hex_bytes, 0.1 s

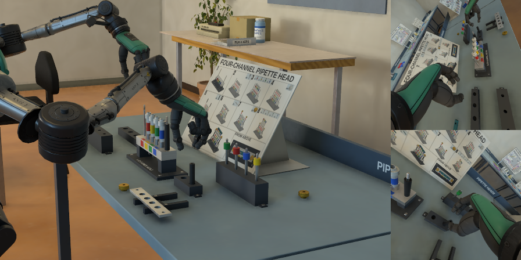R -15 424 1547, 0 100 0, 89 0 45, 27, tips 15 26 125, 23 68 126, 7 68 125, -9 41 66, -21 39 59. L -188 326 1957, 0 100 0, -82 0 57, 33, tips 15 -23 125, 23 -71 125, 6 -71 126, -10 -40 66, -21 -39 60. Base. Camera 548, 0 24 97, 100 0 0

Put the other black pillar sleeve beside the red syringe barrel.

7DE7FC887800800800B64800800800800800800800800800800800800800800800800800800800800800A60800800800800800800800800800800800800800800800800800800
